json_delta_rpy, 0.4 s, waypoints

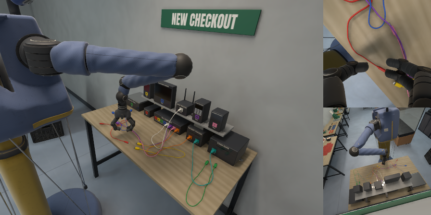R 460 -192 77, 1 0 -100, 74 -67 0, 40, tips 0 -32 158, 15 31 160, -15 31 160. Base. Camera -146 -1050 787, 68 58 -45, 67 -74 6

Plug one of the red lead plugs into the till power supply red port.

{"arm": {"position": {"x": 25.2, "y": 76.6, "z": 10.0}, "rotation": {"roll": -0.1, "pitch": 0.1, "yaw": -33.9}, "thumb": {"thumb_x": 0.0, "thumb_y": 0.1, "thumb_z": 0.0}, "index": {"index_x": 0.0, "index_y": -0.6, "index_z": -0.2}, "middle": {"middle_x": 0.0, "middle_y": -0.2, "middle_z": -0.2}}, "base": {"forward": 0.0, "left": 0.0, "turn_left": -0.1}}
